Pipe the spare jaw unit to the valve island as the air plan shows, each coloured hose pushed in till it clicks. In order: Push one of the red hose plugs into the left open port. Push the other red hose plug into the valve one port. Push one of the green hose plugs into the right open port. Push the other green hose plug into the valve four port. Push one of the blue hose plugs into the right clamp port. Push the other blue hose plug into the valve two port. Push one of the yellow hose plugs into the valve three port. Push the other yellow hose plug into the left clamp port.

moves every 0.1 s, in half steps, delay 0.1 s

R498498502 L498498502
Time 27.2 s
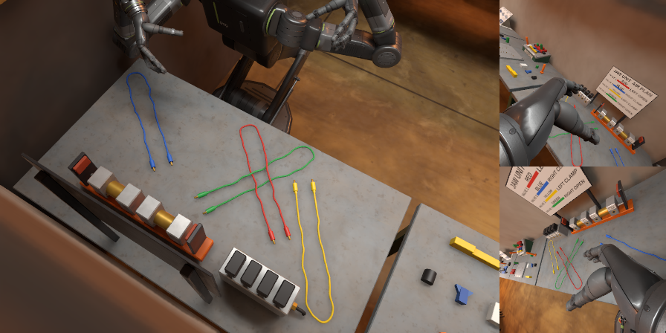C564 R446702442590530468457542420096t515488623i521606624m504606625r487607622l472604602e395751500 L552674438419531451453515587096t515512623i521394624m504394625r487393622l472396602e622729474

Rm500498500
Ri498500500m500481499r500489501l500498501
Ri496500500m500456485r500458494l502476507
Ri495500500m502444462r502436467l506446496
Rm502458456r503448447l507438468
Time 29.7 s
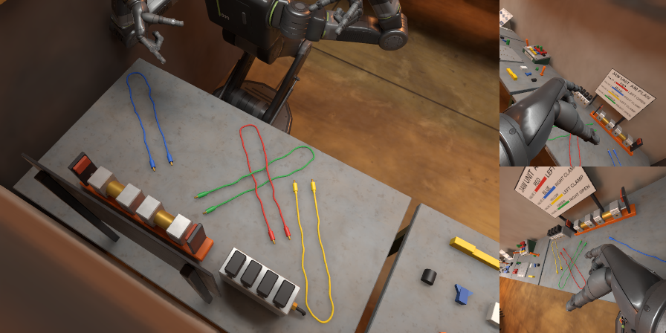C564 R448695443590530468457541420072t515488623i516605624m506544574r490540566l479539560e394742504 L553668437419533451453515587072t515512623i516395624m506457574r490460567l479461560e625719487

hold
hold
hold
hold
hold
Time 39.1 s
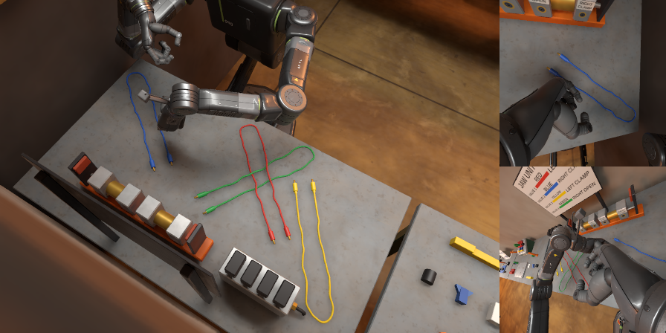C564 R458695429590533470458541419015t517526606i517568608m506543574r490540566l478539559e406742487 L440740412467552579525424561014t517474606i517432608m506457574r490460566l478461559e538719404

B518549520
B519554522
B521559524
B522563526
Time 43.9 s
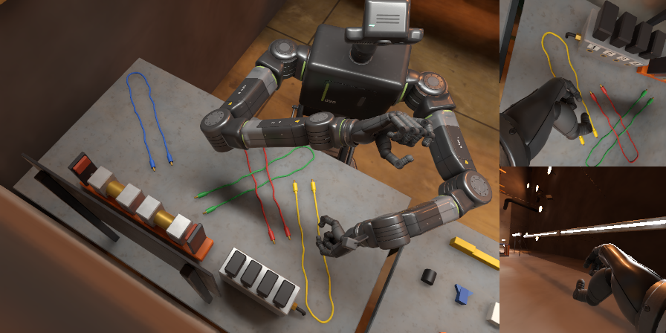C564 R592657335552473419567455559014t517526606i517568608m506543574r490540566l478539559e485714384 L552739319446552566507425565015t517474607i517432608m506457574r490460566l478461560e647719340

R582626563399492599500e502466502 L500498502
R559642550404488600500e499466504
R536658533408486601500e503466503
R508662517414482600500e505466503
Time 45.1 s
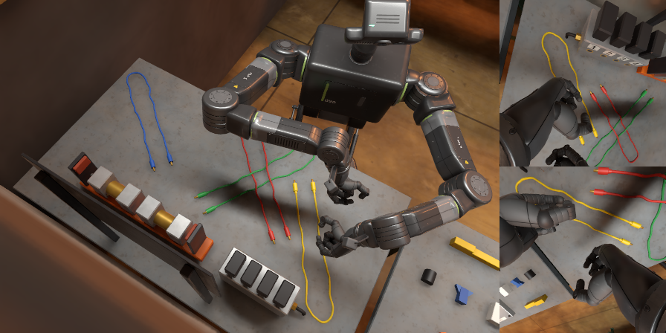C564 R576739337577556469439578491014t517526606i517568608m506543574r490540566l478539559e485695388 L552739319446552566507425565015t517474607i517432608m506457574r490460566l478461560e647719340

R386524468478490577500e507476505
R393510473483494571500e505476505
R402500477486496565500e507482503
R414490483488498556500e507484503
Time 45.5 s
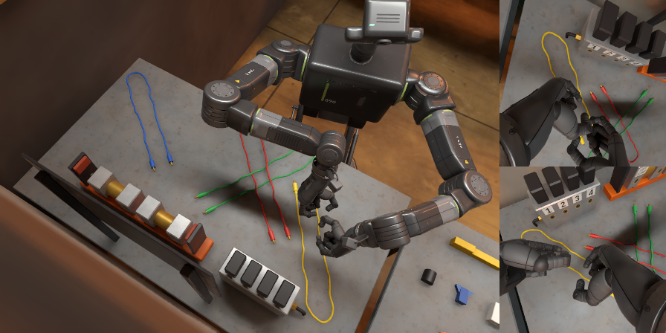C564 R552744331543583464410537478014t517526606i517568608m506543574r490540566l478539559e486691389 L552740319446552566507424565015t517474607i517432608m506457574r490460566l478461560e647719339

R426484488490500547500e503488503
R439482493493502541500e505486503
R450484495495502534500e502492502
R464486496498502525500
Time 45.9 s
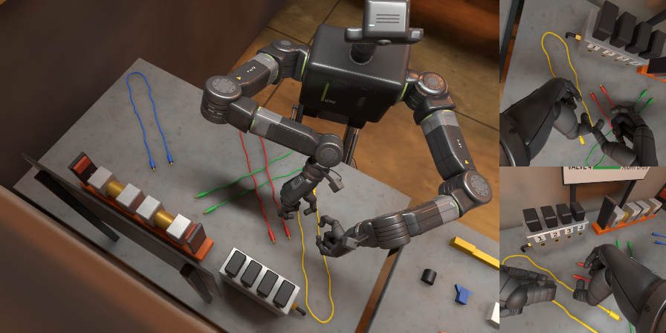C564 R538741328517590460403507476014t517526606i517568608m506543574r490540566l478539559e486689390 L552740319446552566507424565015t517474607i517432608m506457574r490460566l478461560e647719339

R477490499497502515500
R490494502
R497496503498500502500
hold
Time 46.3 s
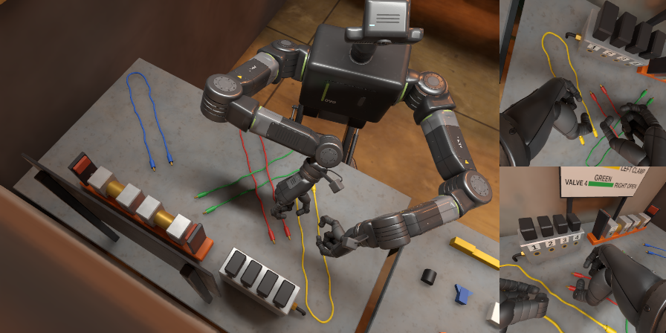C564 R534740328510591459403500477014t517526606i517568608m506543574r490540566l478539559e486688391 L552739319445552566507425565015t517474607i517432608m506457574r490460566l478461560e648719340

R500498502
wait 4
R501496504
hold
hold
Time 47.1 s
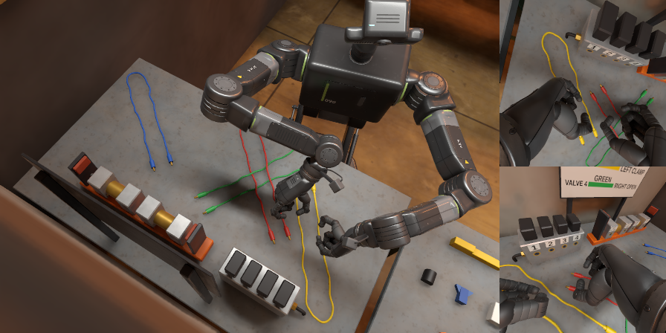C564 R534740328510591459403500477014t517526606i517568608m506543574r490540566l478539559e486687391 L552739319446552566507425565015t517474607i517432608m506457574r490460566l478461560e647719340

hold
R497516513 L520490498491502496500
R496536526 L540480495481504490500
R494556538 L561470490474504483500
R495566540500502502500 L570468490469506480500
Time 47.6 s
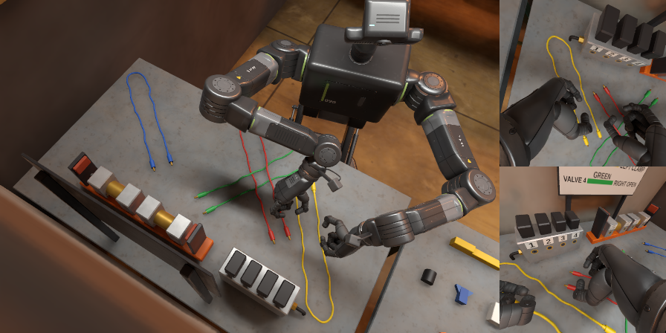C564 R534745331510590459403500477014t517526606i517568608m506543574r490540566l478539559e484690391 L557737318449560562505430571015t517474607i517432608m506457574r490460566l478461560e652715340

R495572524 L577466489467506481500
R499568504 L577466489465508481500
R503558493 L579466488465508481500
R504542491 L577466489465508481500
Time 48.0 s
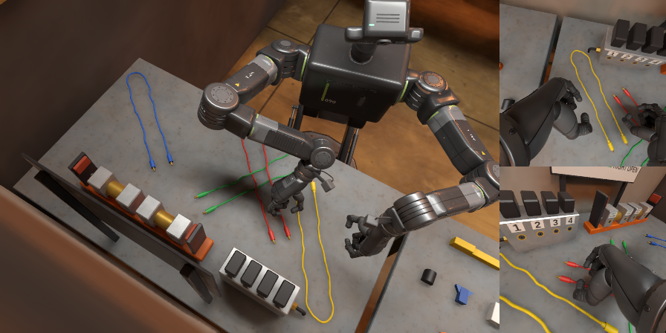C564 R533759335509591459402499478014t517526606i517568608m506543574r490540566l478539559e484698388 L573732315461579547500449586015t517474607i517432608m506457574r490460566l478461560e662708343

R503524493 L578466490465506481500
L576466491463506482500
L576466491463506482500
L576468491463508482500
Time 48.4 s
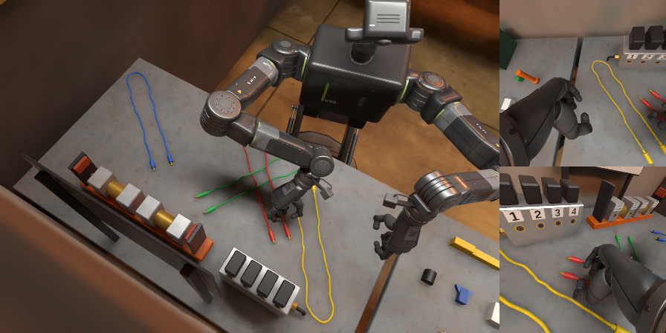C564 R533764333509591459402499478014t517526606i517568608m506543574r490540566l478539559e485700387 L590726311474593527499472596015t517474607i517432608m506457574r490460566l478461560e673704348

L576468491465508483500
L576470491463506484500
L576468491464506486500
L576470493464508486500
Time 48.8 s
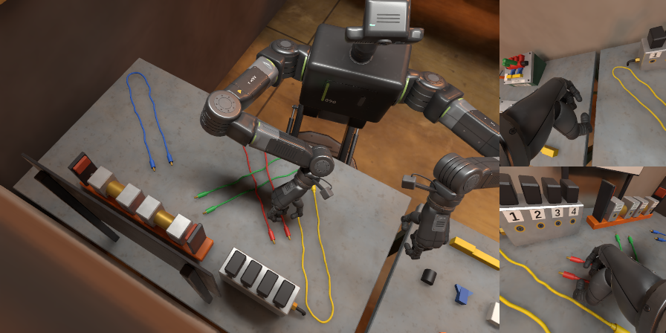C564 R533764333509591459402499478014t517526606i517568608m506543574r490540566l478539559e485700387 L606720308485599503502497600015t517474607i517432608m506457574r490460566l478461560e685703355

L576470491464508486500
L572472492464506486500
L560476494469504489500
L544482496477504491500
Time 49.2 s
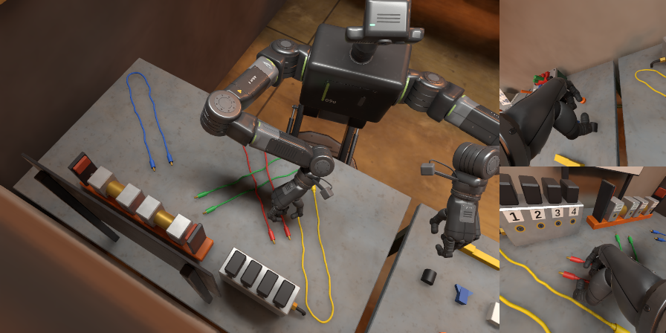C564 R534763333509591459402499478014t517526606i517568608m506543574r490540566l478539559e485699387 L622715305495597478508522597015t517474607i517432608m506457574r490460566l478461560e696706364

L522490499488502494500
L506494501
hold
hold
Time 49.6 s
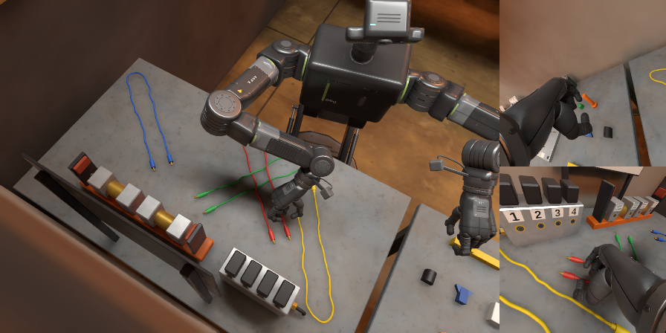C564 R533763333509591459402499478014t517526606i517568608m506543574r490540566l478539559e485700387 L627713304497596471510529595015t517474607i517432608m506457574r490460566l478461560e698706366

hold
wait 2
L500498502
hold
hold
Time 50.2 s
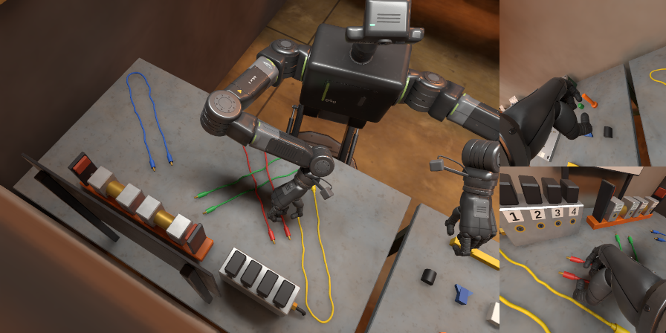C564 R533763333509591459402499478014t517526606i517568608m506543574r490540566l478539559e485700387 L627713304497596471510529595015t517474607i517432608m506457574r490460566l478461560e698706366

L499496504
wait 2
R503518487500494498500 L498498502
R506536472500490498500
R507544468500490500500
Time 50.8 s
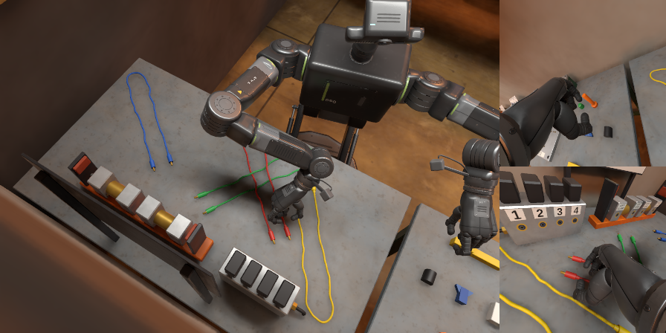C564 R534767330511591459403500475014t517526606i517568608m506543574r490540566l478539559e485702386 L627713304497596471510529595015t517474607i517432608m506457574r490460566l478461560e698706366

R506538474500492500500
R503532485
R499526496
R498514502
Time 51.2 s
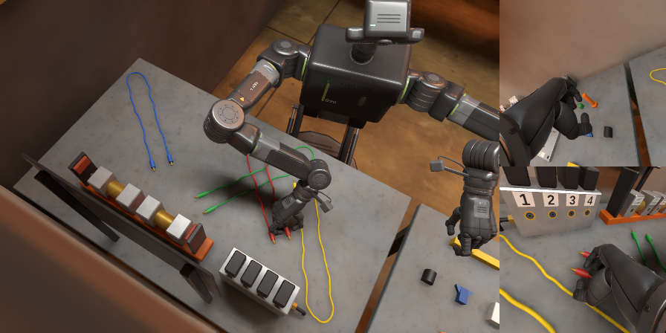C564 R535774326512591460404500471015t517526606i517568608m506543574r490540566l478539559e487706384 L627713304497596471510529595015t517474607i517432608m506457574r490460566l478461560e698706366

R498512502t500503500i500497500
Rt500505500i501495500
Rt499505500
Ri500495500
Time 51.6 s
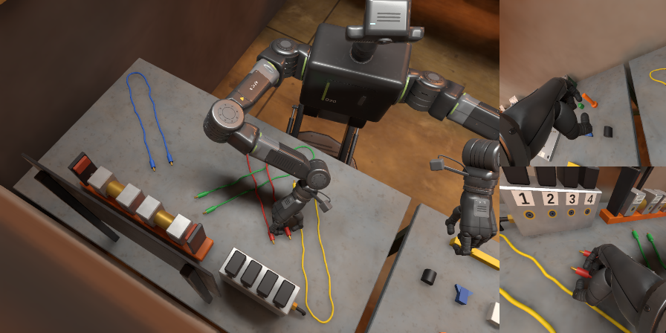C564 R535774327513591460404501471011t518527606i518564608m506543574r490540566l478539559e487706384 L627713304497596471510529595015t517474607i517432608m506457574r490460566l478461560e698706366

Ri500495500
Rt499501500i500495500
R496510501t499499500i500498500
Rt500510496i501492496m500500499r500500499l501500499
